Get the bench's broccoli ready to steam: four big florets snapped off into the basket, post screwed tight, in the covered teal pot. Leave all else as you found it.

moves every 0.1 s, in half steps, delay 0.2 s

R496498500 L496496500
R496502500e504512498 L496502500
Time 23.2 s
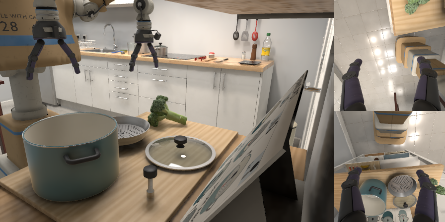C519 R416532432500600500564500577126t500426646i500574647e380442396 L479537502500600500436500423126t500575646i500426647e472441550

R496512500e507534491 L496512500e495502490
R498526498e511556489 L498526500e491510487
R498540498e513570489 L498538498e493522488
R496550500e513574491 L496548498e499532488
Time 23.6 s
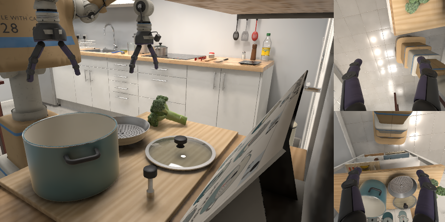C519 R416536432500600500564500577126t500426646i500574647e381448394 L479541502500600500436500423126t500575646i500426647e471442549

R496548500e512568493 L496546500e499534490
R496544500e510562495 L496542500e499536492
R496538500e508556497 L496538500e500534494
R496534500e506550498 L498534500e498534494
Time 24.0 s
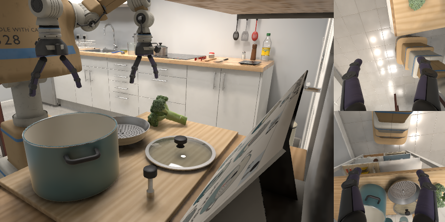C519 R416547432500600500564500577126t500426646i500574647e383463392 L479551502500600500436500423126t500575646i500426647e470449547

R496536500e506550498 L498534500e498534494
R496540500e506556498 L496536500e500536494
R498536500e506552498 L498534500e500536494
R498536500e504546500 L498536500e500536494
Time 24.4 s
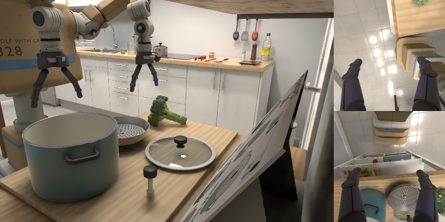C519 R416556432500600500564500577126t500426646i500574647e384475391 L479561502500600500436500423126t500575646i500426647e470456546

R496534500e502540500 L496532500e498534494
R496524500e500532500 L496522500e492528499
Le494514496
L496500500
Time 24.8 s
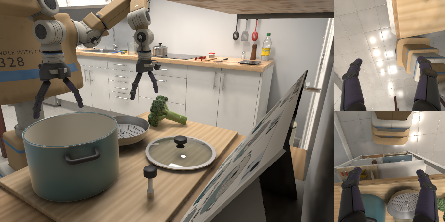C519 R416563432500600500564500577126t500426646i500574647e385484391 L479567502500600500436500423126t500575646i500426647e468463546

hold
hold
hold
hold
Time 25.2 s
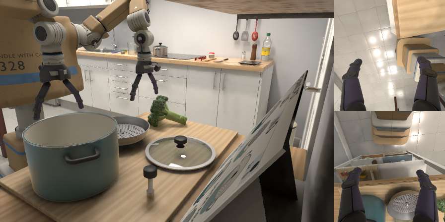C519 R416563432500600500564500577126t500426646i500574647e385484391 L479568502500600500436500423126t500575646i500426647e468463546

B502505502
B507517507
B513530513
B517541518
B520547521
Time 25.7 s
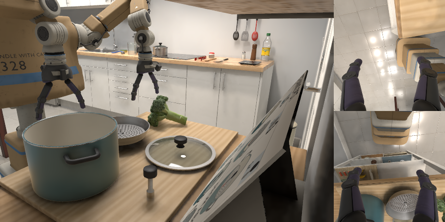C519 R423563437500600500563500578126t500426646i500574647e394484395 L484567508500600500437500422126t500575646i500426647e474463551

B522553524
B522552523
B521550522
B517541518
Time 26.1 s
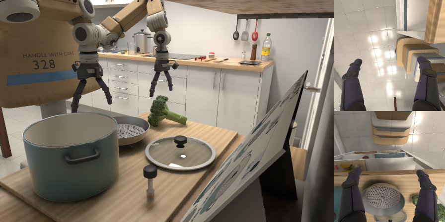C519 R444563450500600500558500582126t500426646i500574647e420484409 L502568525500600500442500419126t500575646i500426647e489463570

R494498496 B512529513
B507516507
hold
L496496496
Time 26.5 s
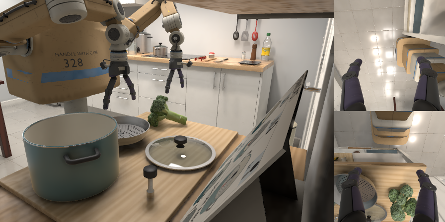C519 R461563463500600500554500584126t500426646i500574647e436484417 L515568540499600500446500416126t500575646i500426647e498463581

hold
hold
R502496496t500505500i500494500 L494496504496498500500t500495500i500506500
R501492486500498498500t500512500i500488500e491486493 L486492505492494501500t500488500i500512500
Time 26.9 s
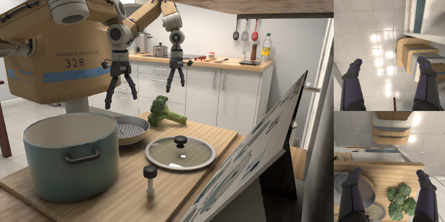C519 R461563462500600500554500584126t500426646i500574647e436484418 L514567540500600500446500416126t500575646i500426647e499463581

R500486476500496496500t500511500i500489500e483470487 L480488503484490503500t500488500i500512500
R503482466498494496500t500510499i500490499e479464486 L478486500475486508500t500490500i500511500
R509478457498492496500t500507500i500489500e475460484 L480486495463482513500t500493500i500511500
R510476451498492496500t500506500i500489500e469456482 L483486491455480515500t500495500i500511500
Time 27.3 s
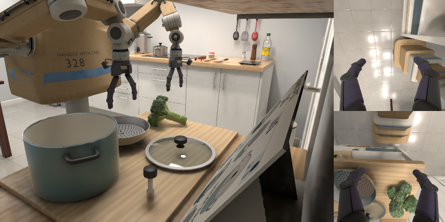C519 R462561459501600499552500585108t500437646i500562647e433479415 L512566540498600491451491413108t500562646i500438647e495467594

R511476453498492494500t500505500i500488500e467456486 L485488483453480517500t500495500i500511500e463602597
R509476455498494494500t500506500i500489500e471466486 L486490477455482517500t500494500i500511500e461578569
R508476451498492496500t500507500i500489500e475476484 L492490467453482519500t500493500i500511500e465554547
R510476449498492496500t500508500i500488500 L497492458450482526500t500492500i500511500e478536528
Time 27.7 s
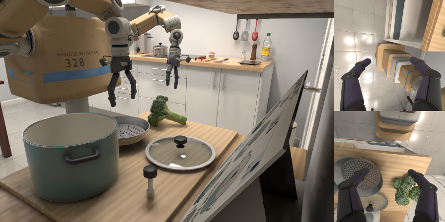C519 R465557449505600498547500588086t500445646i500548647e425470411 L508564537490590457467456416087t500555646i500451647e486487615

R510474447498492494500t500508500i500488500 L508496443450486532500t500492500i500510500e509554509
R510474449498492494500t500508500i500488500 L521500430456490535500t500492500i500505500e539594491
R512476449498492494500t500508500i500495500 L532504417465496537500t500492500i500504500
R512474447496492494500t500508500i500495500 L539504403473500536500t500492500e571668435
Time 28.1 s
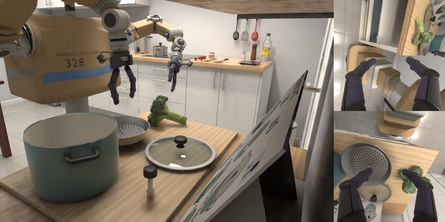C519 R468551437509600497541499591063t500455646i500535647e420466406 L509562525480566427489425435065t500545646i500464647e488500617

R510474447496492494500t500512500 L539504399484504533500t500497499i500508498
R508474449498492494500t500503500i500493499 L537500397494510529500t500488498i500521495
R506476451498492494500t500514497i500477493 L531498401502512522500t500496499i500505499
R507480457498494496500t500504499i500495499 L525498406507512518500t500499500i500493501e567496369
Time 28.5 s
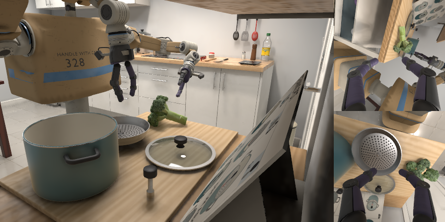C519 R471546426513599495535500594046t500467646i500529647e415464402 L518563504464544417511414450051t500537646i500469646e504530597

R506484469498496496500t500514497i500487496 L520496416513510511500t500503501e559462381
R503488482498496498500t500498501i500512503 L519494424519510507500e545442380
R499492490 L515492429522510502500e533428377
Rt500494502i500512503 L509492433524510498500e519424374
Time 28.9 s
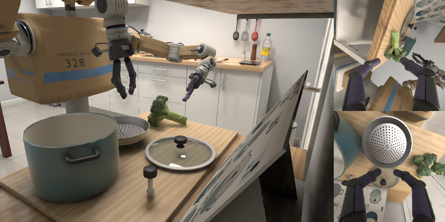C519 R473543418516599495531500595021t500477644i500515644e412463400 L524563484451543424517419443050t500534646i500468646e517524570

R496496500500500498500 L503494434530510496500e504418361
L497496434534512494500e478422337
L493494438537514489500e454436333
L488492443541516485500
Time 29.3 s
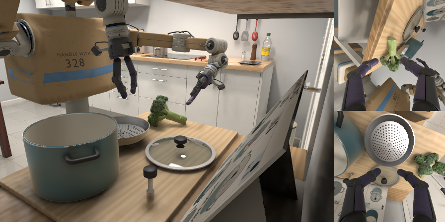C519 R474542417517598495530500595039t500471646i500527647e412463400 L526563470444556439511432428052t500534646i500466646e517507540

R496498500 L483494453539516485500
L477496464533514486500
L478500478523512490500
L483500487518508493500e480514469
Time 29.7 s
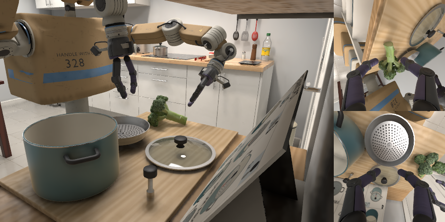C519 R473542417517598495530500595039t500471646i500527647e412463400 L524562459445575464496455411052t500534646i500466646e505502515

L488500497510504495500e489510485
Le498506496
L494500504500500500500
hold
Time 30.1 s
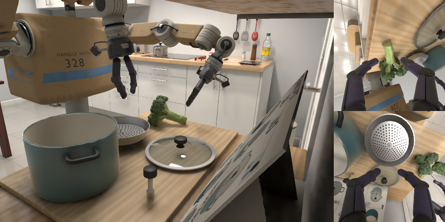C519 R473542417517598495530500595039t500471646i500527647e412463400 L522562456447581476489466407052t500534646i500466646e502503511

hold
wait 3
R498496502
R496496504
R496496504
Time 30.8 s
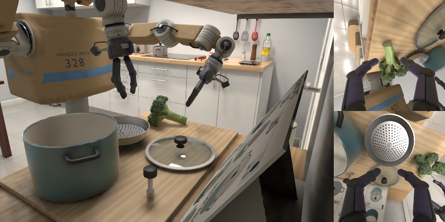C519 R473542417517598495530500595039t500471646i500527647e412463400 L522563456447581476489466407052t500534646i500466646e502503511

hold
hold
L494498504
L490502503e502502502
L484508501e502496506
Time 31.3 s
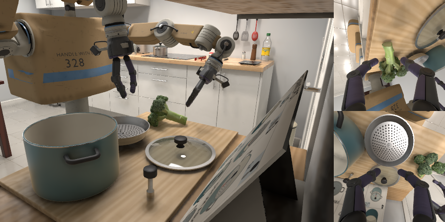C519 R473542417517598495530500595039t500471646i500527647e412463400 L522563456447581476489466407052t500534646i500466646e502503511

L478516500e505494508
L474524496e504500506
L471528494
L473528494
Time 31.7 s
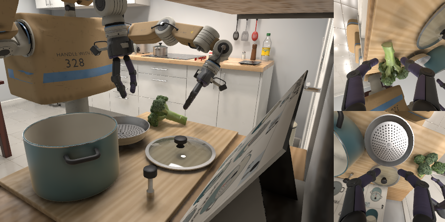C519 R473542417517598495530500595039t500471646i500527647e412463400 L519567455447581477489466407052t500534646i500466646e503501512

L476526496
L480522497
L484514499
L488508501
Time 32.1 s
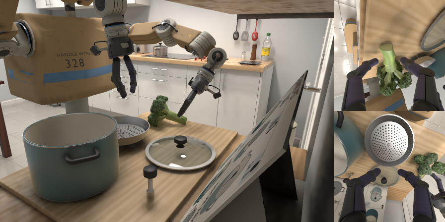C519 R473542417517598495530500595039t500471646i500527647e412463400 L514573453447581476489466407052t500534646i500466646e503502513

hold
L496498502
Lt500495500i500504501
hold
Lt500495500i500505500
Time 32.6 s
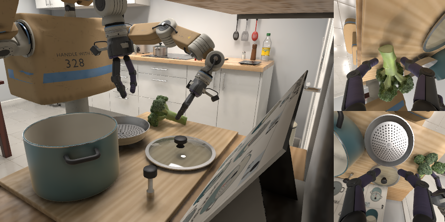C519 R473542417517598495530500595039t500471646i500527647e412463400 L513574453447581476489466407051t500534646i500466646e503503512

Lt500495500i500505500
Lt500495500i500506500
Lt500495500i500505500
Lt500495500i500505500
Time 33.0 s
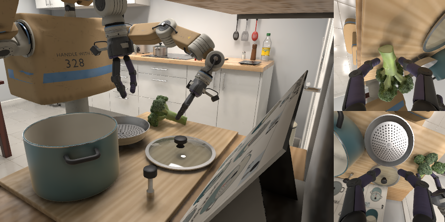C519 R473542417517598495530500595039t500471646i500527647e412463400 L513574453447581476489466407037t500526646i500473647e503503512

Lt500495500i500505500
Lt500495500i500505500
Lt500498500i500502500
Lt500488496i500518494
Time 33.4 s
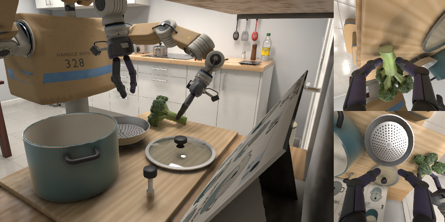C519 R473542417517598495530500595039t500471646i500527647e412463400 L513574453447581476489466407027t500521646i500478647e503503512

Lt500477489i500534483
Lt500468483i500545472
hold
Li500544472
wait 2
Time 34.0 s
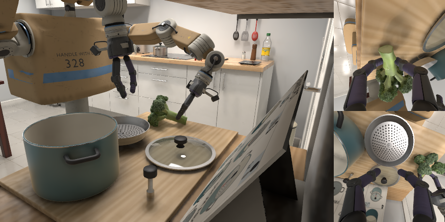C519 R473542417517598495530500595039t500471646i500527647e412463400 L513574452447581476489466407022t500518645i500480646e503503512

hold
hold
L494496506
L493494509
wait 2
R507500514506500502500 L495492508498500498500
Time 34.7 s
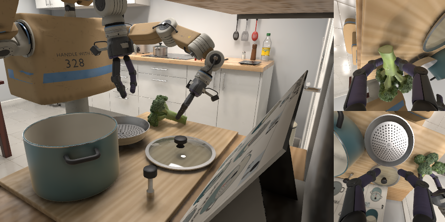C519 R473542417517598495530500595039t500471646i500527647e412463400 L513574453447581476489465407022t500518645i500480646e504502513

R520504529514498503500 L491486513492500495500
R538510549524498504500 L485478519483502491500
R551516568534498505500 L482470525477504486500
R560518580543496507500 L480466528473506482500
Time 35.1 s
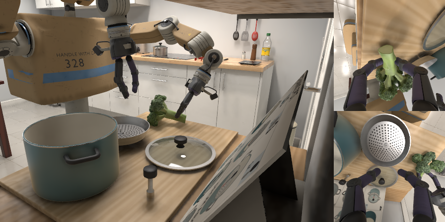C519 R477543421515599502530493595039t500471646i500527647e416466401 L512573454449582472488462408022t500518645i500480646e509497522

R562520582545496507500 L480468526471506482500
R560520578543496507500 L481474519477506486500
R553518570538498505500 L487484513485504493500
R540514553530498502500 L490490505
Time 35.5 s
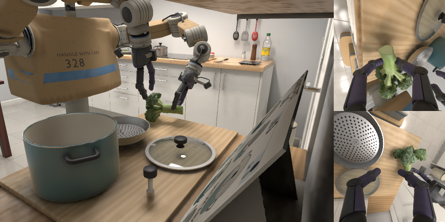C519 R490547439508594532529467590039t500471646i500528647e429477408 L509567459459581458479446418022t500519645i500480646e516493542

R525508534520498501500 L494496500498500500500
R509502517510500499500
L496496500
hold
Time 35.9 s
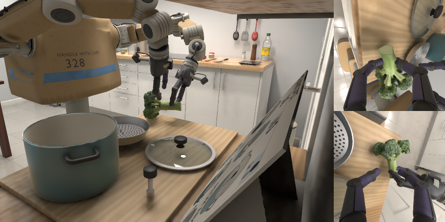C519 R498550450505586550529451582039t500471646i500528647e435484415 L508566460461580454476443421022t500519645i500480646e517493545

hold
hold
hold
hold
R492500499 L498498498
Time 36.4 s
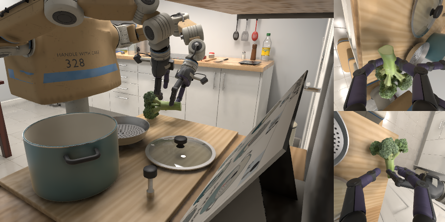C519 R498550450505586550529450582039t500471646i500528647e435485414 L508565460461580454476443421022t500519645i500480646e517493545

L498498496
R494498498
L496496500
hold
hold
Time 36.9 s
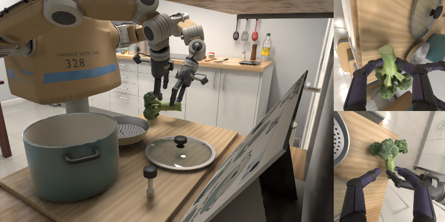C519 R498550450505586550529450582039t500471646i500528647e435485413 L508566459461580454476443421022t500519645i500480646e517494545

R492502501502500498500
R490506503504498496500
R484514507503496492500 Lt500469483i500543474
R483520509503496488500
R481524513503498488500e483520455
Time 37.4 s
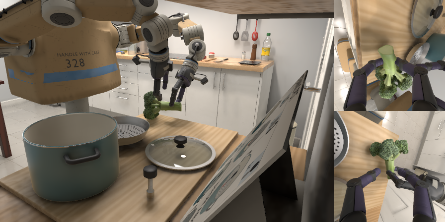C519 R497551450507585552527449581039t500471646i500528647e433486409 L508566459461580454476443421022t500519645i500480646e517494545

R481524517503498490500
R483524517504498494500
R485522517
R489516515
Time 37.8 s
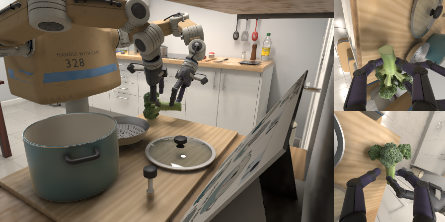C519 R494557454512583554521445581039t500471646i500528647e430491401 L508566459461580454476443421022t500518645i500480646e517493545

R491514515
R493508511
R492504505
hold
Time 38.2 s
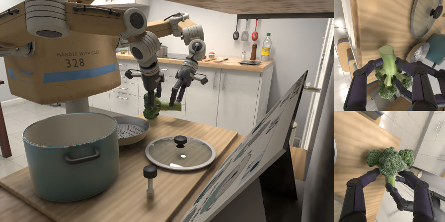C519 R493561457513583554521444580039t500471646i500528647e430493400 L508566459461580454476443421022t500518645i500480646e517493545

R496498500
Rt500505500i500495500
hold
Rt500505500i500495500
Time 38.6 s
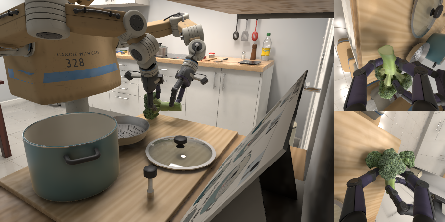C519 R492562457513583554521444580039t500472646i500527647e430494400 L508566459461580454476443421022t500518645i500480646e517493545

Rt500505500i500495500
Rt500505500i500495500
Rt500501500i500495500
Rt500502499i500497499
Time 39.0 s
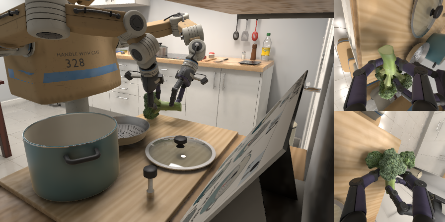C519 R492562457513583554521444580027t500478646i500521647e430494400 L508566459461580454476443421022t500518645i500480646e517493545

Rt500506498i500492497
Rt500509497i500489496
Rt500509497i500488496
Rt500507498i500489496
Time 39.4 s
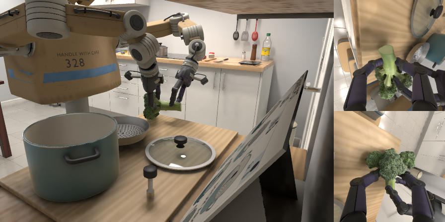C519 R492562457513583554520444580019t500482645i500517646e430494400 L508566459461580454476443421022t500518645i500480646e517493545

Ri500489496
Rt500506498i500489496
Rt500507498i500488496
R496498500
Ri500487496
Ri500486495
hold
Rt500507497
R494496498
R492494499
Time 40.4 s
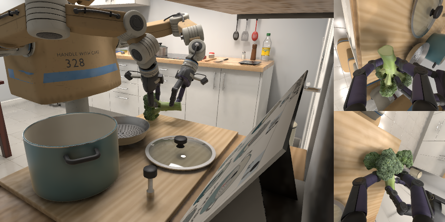C519 R492562457513583554520444580013t500485645i500515646e430494400 L508566459461580454476443421022t500518645i500480646e517493545

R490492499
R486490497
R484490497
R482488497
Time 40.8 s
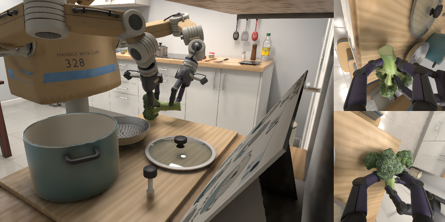C519 R491561457513583554520444580013t500485645i500515646e429493399 L507565459460579454476443422021t500519645i500481646e517493545

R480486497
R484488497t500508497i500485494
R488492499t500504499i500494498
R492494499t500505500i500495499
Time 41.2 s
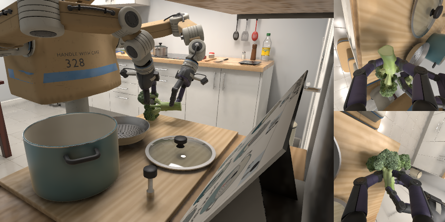C519 R488559456513583554521444580000t500491642i500504642e427492396 L508566459460580454476443421021t500519645i500481646e517494545

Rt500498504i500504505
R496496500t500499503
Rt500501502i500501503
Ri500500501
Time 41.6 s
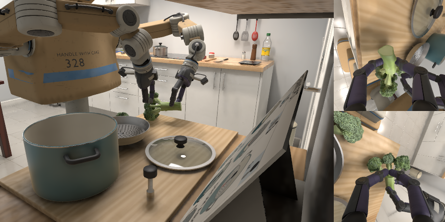C519 R488559456513583554521444580001t500490646i500507646e427492396 L508566459461580454476443421021t500519645i500481646e517493545

R498494498t500486500i500515500
R500490494t500474500i500527500
R499486490498494498500t500474500i500527500
R497482484496488496500
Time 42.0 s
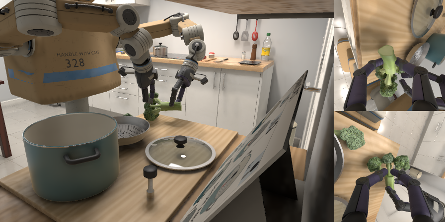C519 R488558456513583554521444580024t500478647i500519647e427491396 L508566459461580454476443421021t500519645i500481646e517493545

R493480484492480495500
R487482485489470493500
R479490489485460491500
R473500494483456491500
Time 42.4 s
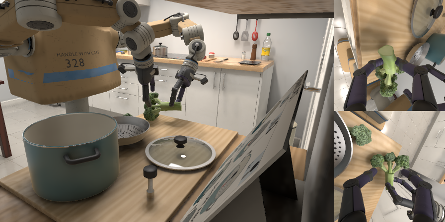C519 R486554452507586550502449586057t500463646i500536647e427486398 L508566459461580454476443421021t500519645i500481646e517493545

R470504496481452489500
R468506496481450489500
R468506496481450489500
R468506498481448489500
